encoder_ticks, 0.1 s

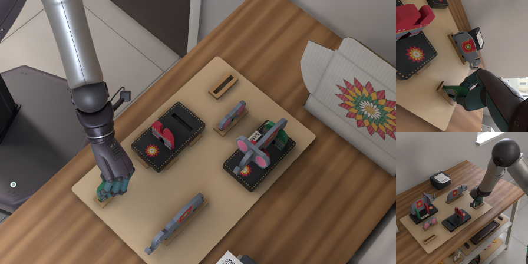R joints 1 48 -23 109 42 -13 -44, 510 -249 63, -18 -40 -90, 93 -36 -3, 6, tips 15 35 124, 21 56 126, 4 56 125, -13 54 123, -28 53 109. Torso joints 715. Camera 783 -616 1318, -9 41 -91, 94 33 5
2063,2599,1784,3289,2529,1901,1543,6,15,35,124,21,56,126,4,56,125,-13,54,123,-28,53,109,715

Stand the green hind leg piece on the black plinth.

2043,2575,1757,3295,2536,1927,1530,0,16,50,120,20,49,124,4,54,124,-12,50,121,-28,53,109,715
